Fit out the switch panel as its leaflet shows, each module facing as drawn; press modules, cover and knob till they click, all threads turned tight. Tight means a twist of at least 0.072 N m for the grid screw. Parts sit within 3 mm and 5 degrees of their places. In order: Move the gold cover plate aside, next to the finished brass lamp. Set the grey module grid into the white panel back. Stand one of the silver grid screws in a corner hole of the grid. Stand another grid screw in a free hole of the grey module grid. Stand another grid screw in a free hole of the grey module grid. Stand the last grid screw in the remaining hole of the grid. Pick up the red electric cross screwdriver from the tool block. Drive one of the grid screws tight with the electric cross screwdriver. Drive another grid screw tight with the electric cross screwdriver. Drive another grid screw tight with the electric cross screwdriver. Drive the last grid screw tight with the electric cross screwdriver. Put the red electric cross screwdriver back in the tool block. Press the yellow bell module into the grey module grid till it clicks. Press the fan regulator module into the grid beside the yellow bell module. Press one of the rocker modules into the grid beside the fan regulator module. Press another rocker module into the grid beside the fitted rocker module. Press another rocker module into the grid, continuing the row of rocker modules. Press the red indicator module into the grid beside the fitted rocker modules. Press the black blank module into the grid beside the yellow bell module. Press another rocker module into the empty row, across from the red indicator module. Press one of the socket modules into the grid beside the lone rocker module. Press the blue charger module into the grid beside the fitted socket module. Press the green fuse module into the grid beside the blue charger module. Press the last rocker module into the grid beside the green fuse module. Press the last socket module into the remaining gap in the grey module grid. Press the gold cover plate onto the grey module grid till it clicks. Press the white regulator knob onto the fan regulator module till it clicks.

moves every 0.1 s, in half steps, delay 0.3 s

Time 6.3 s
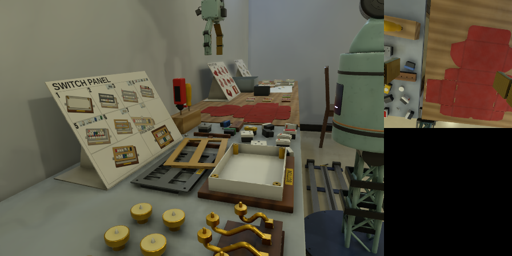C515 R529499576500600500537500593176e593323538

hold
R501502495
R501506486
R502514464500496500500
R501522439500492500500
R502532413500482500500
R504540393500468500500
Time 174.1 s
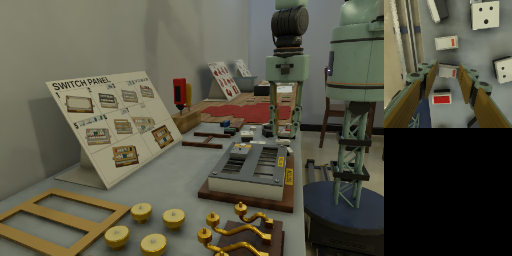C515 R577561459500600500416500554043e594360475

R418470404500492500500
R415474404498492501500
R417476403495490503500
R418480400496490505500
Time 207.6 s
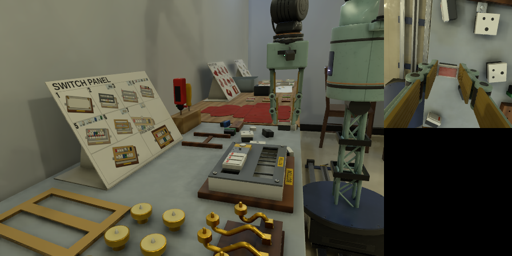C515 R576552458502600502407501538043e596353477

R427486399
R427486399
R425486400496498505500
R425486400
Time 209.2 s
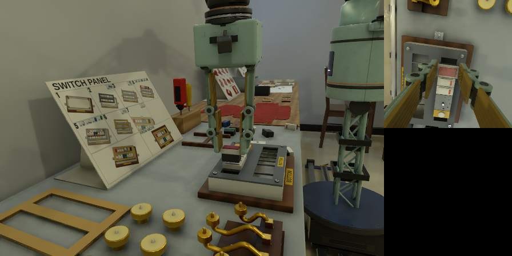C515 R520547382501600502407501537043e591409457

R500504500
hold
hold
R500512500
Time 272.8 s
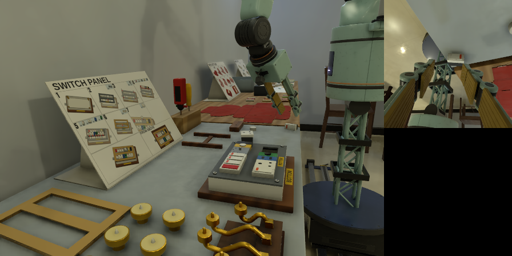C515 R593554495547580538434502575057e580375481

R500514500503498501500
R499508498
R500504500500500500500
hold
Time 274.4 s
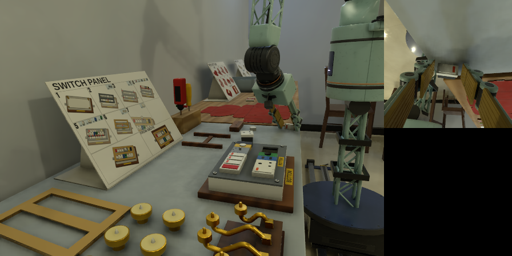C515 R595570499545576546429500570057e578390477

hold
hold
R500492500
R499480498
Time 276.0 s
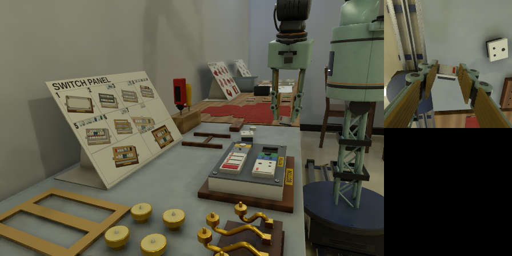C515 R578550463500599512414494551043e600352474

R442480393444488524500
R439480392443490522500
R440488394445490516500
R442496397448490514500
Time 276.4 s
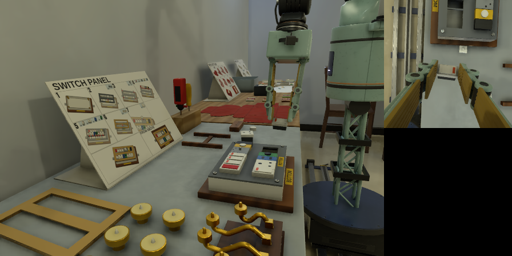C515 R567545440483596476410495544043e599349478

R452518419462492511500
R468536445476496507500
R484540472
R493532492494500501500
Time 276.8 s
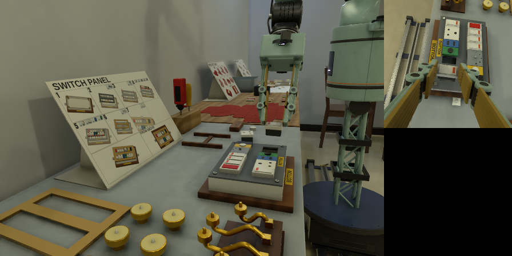C515 R553542415475577441407499538043e589363478

R498522501
R498514501
hold
R499504503
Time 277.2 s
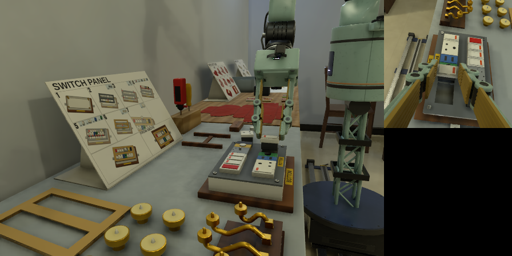C515 R550549409475572435407500536043e586372476

hold
hold
R500512500
R501522502
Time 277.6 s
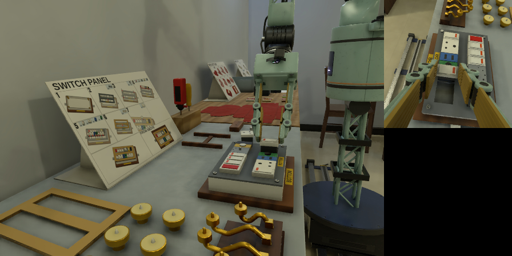C515 R550550409475571435407500536043e586373476

R500528500498500501500
R501528502
R501526502
R501522502
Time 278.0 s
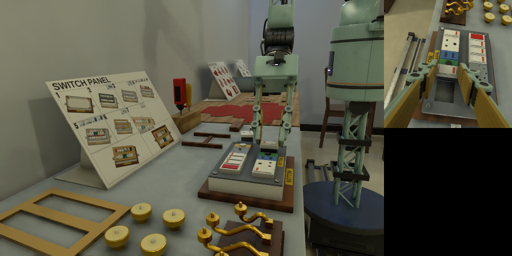C515 R550552409475572435407500536044e585375476

R502518503
R502526503
R502530503
R502532503
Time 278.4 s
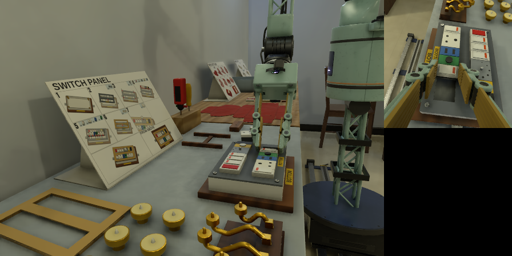C515 R550557409474570433407500536044e583380475

hold
hold
R502516503506500499508
R501502502506500499510
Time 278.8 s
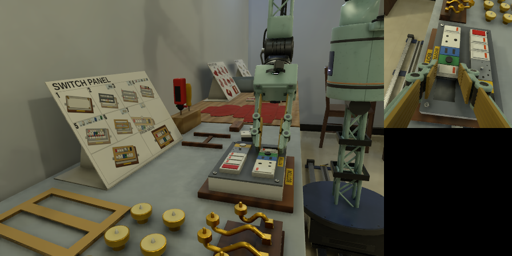C515 R550557409474569433407500536044e583382475

R501500502
hold
R500498500
R500496500
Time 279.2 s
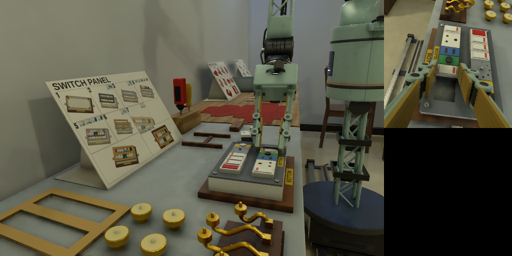C515 R550557409474570433407500536044e583381475

R500488500
R499478503
R501462518505502501500
R501452541515500505500
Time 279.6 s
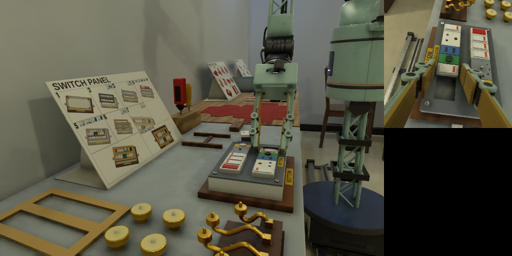C515 R550557410474571434407500536054e584380475

R501462569531496510500
R501482592547494512500
R502496601552494509500
R503502596549494504500
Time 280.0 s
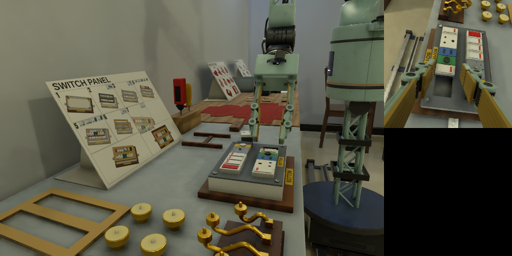C515 R550548416472574439407494536054e587367478

R501506592546494499503
R501508599545492490500
R497508613542494480500
R494512624538494473500
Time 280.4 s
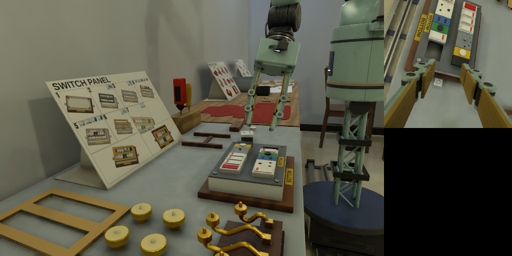C515 R550547434470587461406480528054e591357480

R492518625535494468500
R494530608528496469500
R493542583518502475500
R496548553512502486500
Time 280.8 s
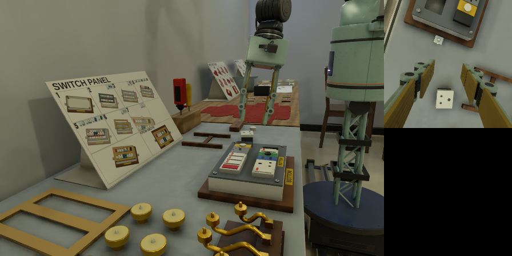C515 R550550460485598488402487516057e586353490

R499536522
R500524504
R500514500503500501500
R500508500
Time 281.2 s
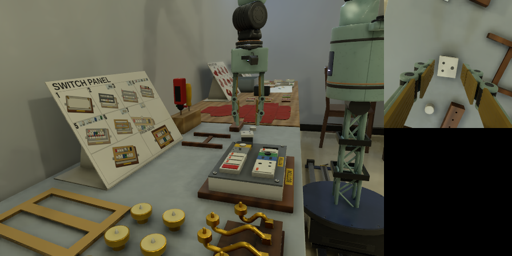C515 R549557474499600498401500514057e579359495

hold
hold
hold
R500510500
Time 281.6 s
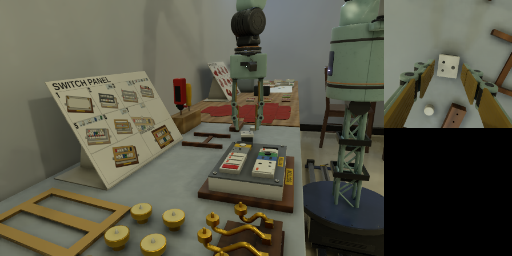C515 R549560475500600500401500514057e578363494

R500520500
R500524500
R500518500500500500478
R500510500
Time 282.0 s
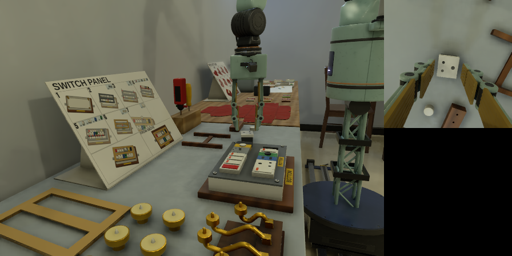C515 R549561475500600500401500515057e577364493

hold
hold
hold
hold
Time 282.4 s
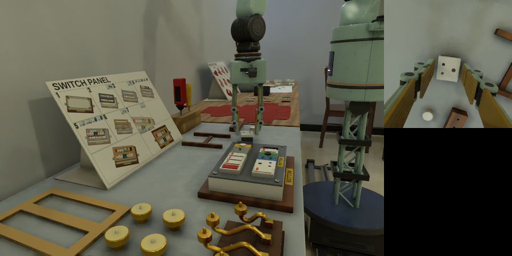C515 R549565475500600500401500515057e576367493

R500498500
R500490500
R501480497
R503460485
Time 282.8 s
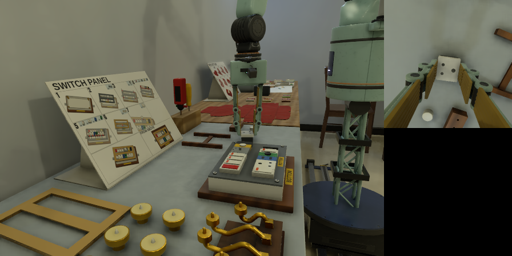C515 R549565475500600500401500515044e576367493

R502446464500504500500
R503442431502508499500
R503452403502512499500
R504462384502512499500
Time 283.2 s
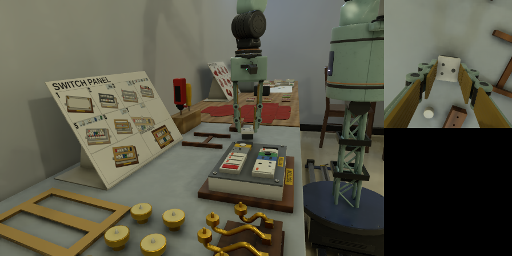C515 R549561474500600500401500515043e578363493

R505468379498512501500
R507472378496514500500
R508472379496514500500
R506476380497514499500
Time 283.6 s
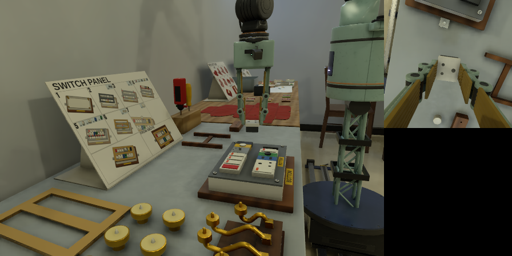C515 R550550455500600502402500522043e588358484

R505486383497512499500
R505510406497508502500
R504530435495506503500
R502536468
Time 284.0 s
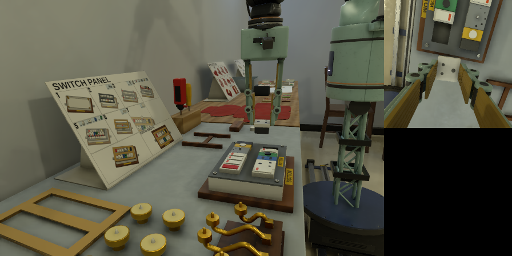C515 R551544426501600502406500533043e598362469

R499526491
R499518503
R499512503
hold
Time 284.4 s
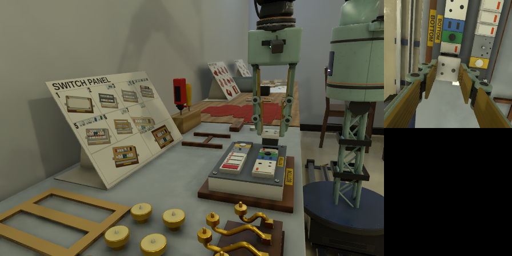C515 R552548414500600502407499537043e600368464

hold
hold
hold
R498512501
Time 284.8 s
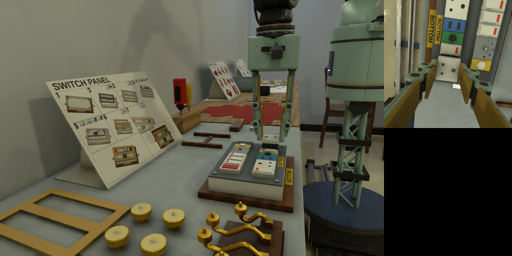C515 R552551414500600500407500537043e599370464

R498522501
R498530501
R501528502500500500500
R501524502
R501520502
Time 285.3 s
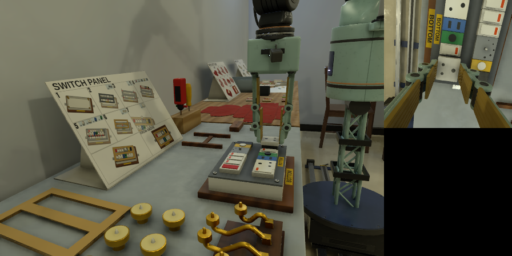C515 R552553414500600500407500537043e598372464

R501518502
R501524502
R501530502
R502532503
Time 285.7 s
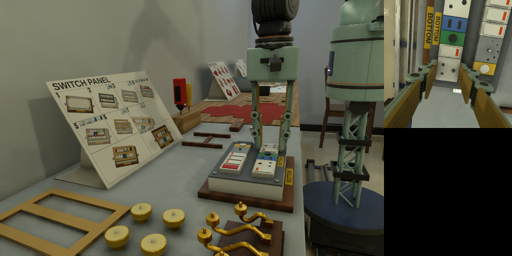C515 R552557414500600500407500537043e597375463

R502534503
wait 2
R501518502500500500508
R501504502500500500510
R501502502
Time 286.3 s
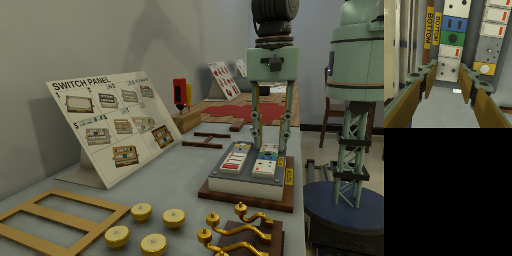C515 R552557414500600500407500537043e597376463

hold
R499496498
R499496498
R500490500
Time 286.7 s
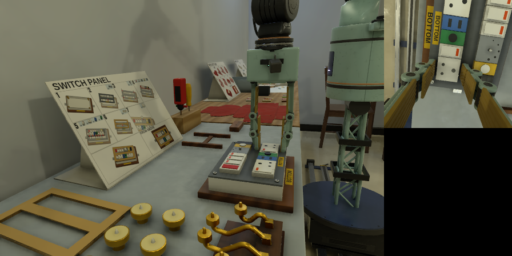C515 R552558415500600500407500537054e597375463

R499478503500502500514
R489462509500508500500
R478448518500518500535
R458450534500540500500
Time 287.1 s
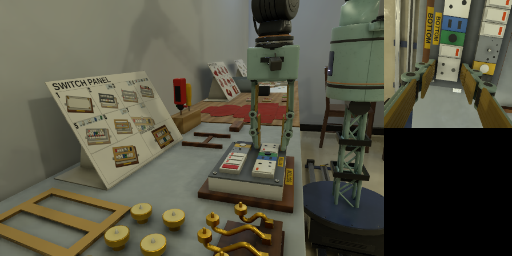C515 R552556414500600500407500537054e597375463

R442458548502562499531
R431472557501574497500
R430478558500578500531
R431480559500578500500
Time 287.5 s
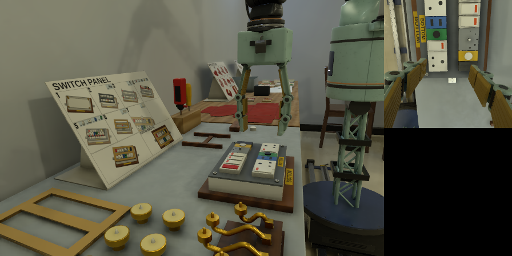C515 R546546420499600500417500556092e596367468

R431480559500576500532
R428482559500576500500
R430482558503576501530
R431484557503576501500
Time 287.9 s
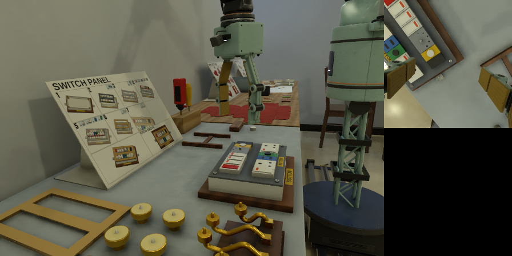C515 R531541432500600499462501592132e588365478

R431490557501572502500
R438508553501558502500
R448526542501540502500
R471532522501520502500
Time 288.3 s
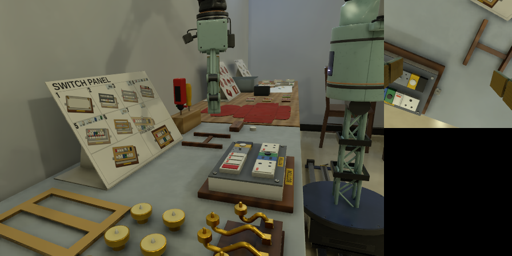C515 R515537444501600500518500598168e580365488

R489528509
R500516500
R502512499
R500506500501500502500
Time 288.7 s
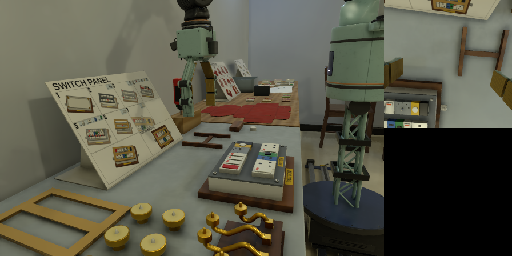C515 R506542452501600500543500590168e574370495

R500502500
hold
hold
hold
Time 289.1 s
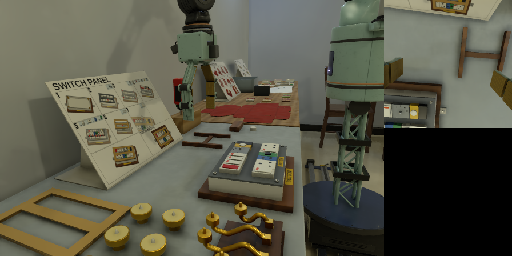C515 R506544452500600500543500591168e573372494

hold
B500504500
B500512500
B500521500
B500530500
B499538500
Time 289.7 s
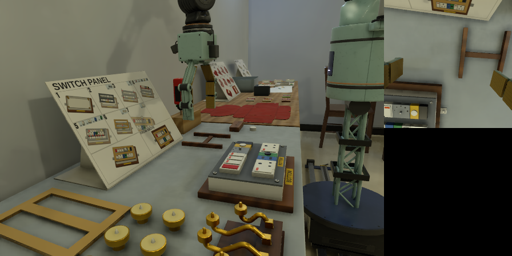C515 R506544451500600500542500591168e573372493

B499545500
B500551500
B500557500
B499561499
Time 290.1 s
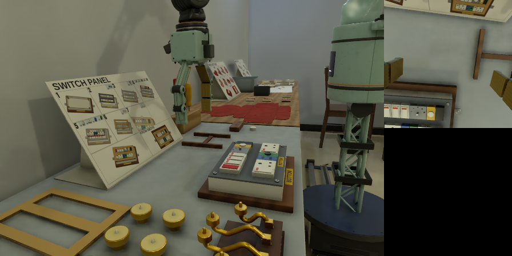C515 R500544436500600500542500591168e567372478

B499564500
B499566500
B499567500
B499567499
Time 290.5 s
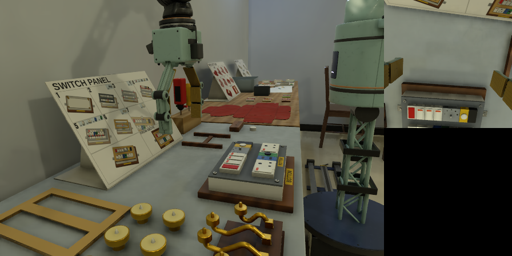C515 R492544415500600500543500591168e560372461

B499565500
B499562500
B500559500
B500554499
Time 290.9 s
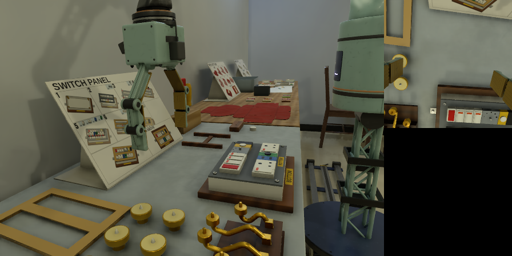C515 R481544389500600500543500590168e550372434

B499548500
B499541500
B500534500
B500526500
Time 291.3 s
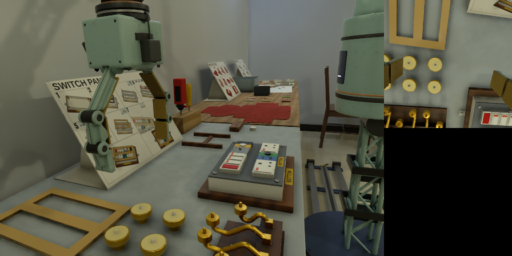C515 R472544366500600500543500590168e540372410

B499517500
B499508500
hold
hold
